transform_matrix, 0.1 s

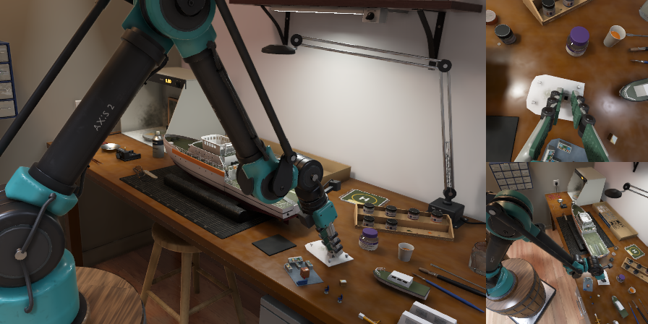R 779 366 734, 41 27 -87, 56 -83 0, 18. Camera 598 -612 1280, -6 94 -32, 100 8 5
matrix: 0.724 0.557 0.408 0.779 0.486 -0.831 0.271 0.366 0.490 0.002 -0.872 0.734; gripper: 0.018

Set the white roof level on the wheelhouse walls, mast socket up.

matrix: 0.723 0.557 0.409 0.780 0.486 -0.830 0.272 0.365 0.491 0.002 -0.871 0.741; gripper: 0.014
